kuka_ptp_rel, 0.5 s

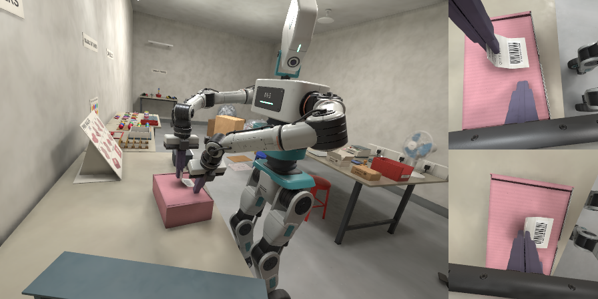R joints 82 1 -94 61 85 -83 146, 523 20 868, 0 0 -100, -100 -7 0, 0. L joints 81 45 -105 96 103 -46 -44, 470 101 839, 4 -50 -86, -100 -7 0, 0. Torso joints 386. Base. Camera 704 784 1236, -42 -86 -29, -91 40 13

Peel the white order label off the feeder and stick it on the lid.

R: PTP_REL {A1 -1.70, A2 -1.86, A3 -0.29, A4 -4.91, A5 -0.78, A6 1.36, A7 -2.85}
